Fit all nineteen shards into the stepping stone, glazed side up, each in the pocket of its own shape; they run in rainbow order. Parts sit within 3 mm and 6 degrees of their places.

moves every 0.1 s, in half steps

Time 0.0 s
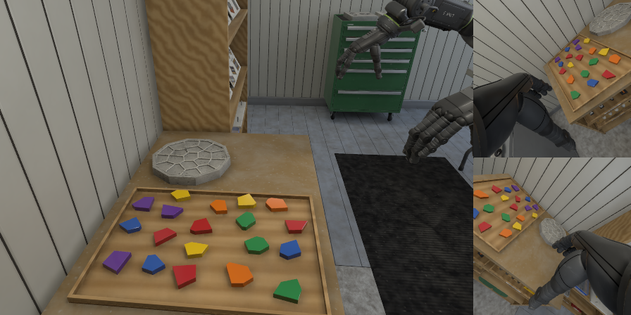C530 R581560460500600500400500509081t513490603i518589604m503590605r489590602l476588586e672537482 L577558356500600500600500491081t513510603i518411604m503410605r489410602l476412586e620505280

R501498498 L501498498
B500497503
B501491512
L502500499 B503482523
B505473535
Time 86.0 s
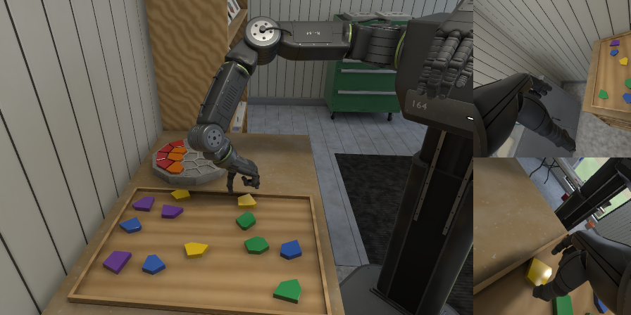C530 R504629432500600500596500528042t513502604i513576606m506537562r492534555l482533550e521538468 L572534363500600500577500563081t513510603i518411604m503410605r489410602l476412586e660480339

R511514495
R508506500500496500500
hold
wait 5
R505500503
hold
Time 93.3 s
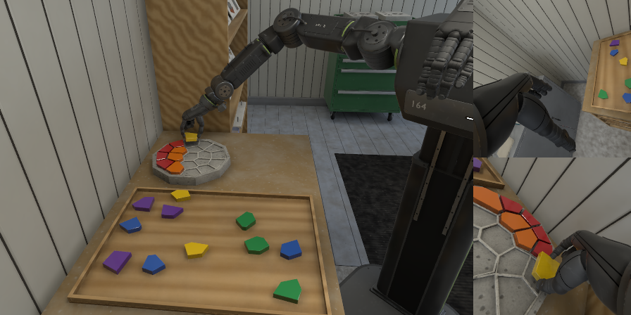C530 R460627513487599497403486482026t513513605i513564605m506538552r492536547l482535543e550540526 L572534363500600500577500563081t513510603i518411604m503410605r489410602l476412586e660481338

R516518485
R514518485
R515514487
R515512489
R515508489502502501500
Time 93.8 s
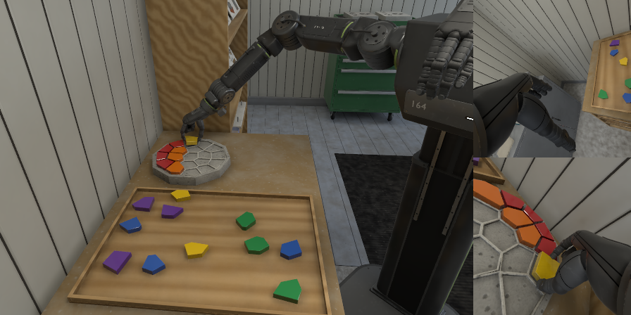C530 R460630512487599498402487484026t513513605i513564605m506538552r492536547l482535543e549542525 L572534363500600500577500563081t513510603i518411604m503410605r489410602l476412586e660481338

R515504489
hold
hold
hold
hold
Rt501508499i500493499
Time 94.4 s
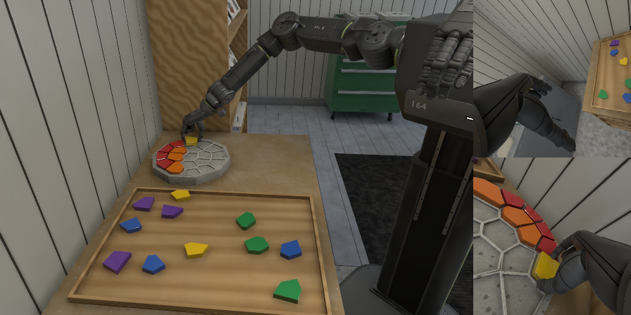C530 R460631512487599498402487484026t513513605i513564605m506538552r492536547l482535543e548542525 L572534363500600500577500563081t513510603i518411604m503410605r489410602l476412586e660481338

R516502491t500501500i500499500
Rt500499500i500501500
R516498491t500498500i501501500
R516488491t500498500i500502500
R515478489501498502500t500497500i500503500
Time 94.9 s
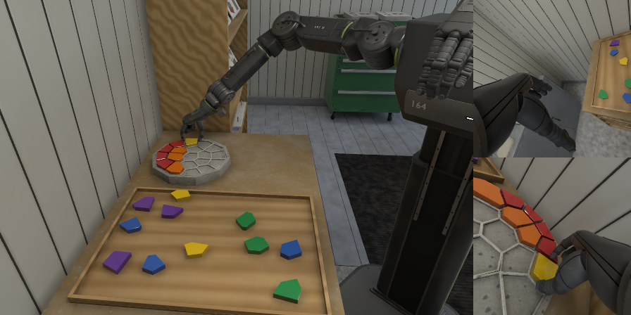C530 R460630512487599498402487485029t513511605i513566605m506538552r492536547l482535543e549542525 L572534363500600500577500563081t513510603i518411604m503410605r489410602l476412586e660481338

R514472479501494502500t500496500i500505500m500499504r500500502l500499503
R512470465502484501500t500497500i500504500m500499505r500499503
R508478439504470499500r500498504l500498505
R508488416506454498500m500500505r500499505
R506496383508436498500m500500505l500500502
